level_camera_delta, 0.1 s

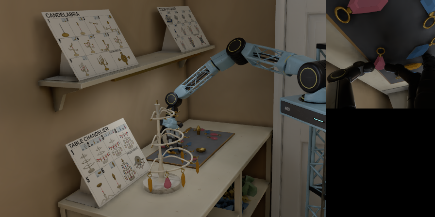R -34 768 2037, -25 94 -25, 55 -8 -83, 23, tips 0 -27 158, 30 114 166, 0 20 160, -30 111 168. Base. Camera 788, -1 26 97, 100 5 0

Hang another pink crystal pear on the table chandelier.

R508475492503494498485t500504499i500494503m500494498r500497502 B500500500
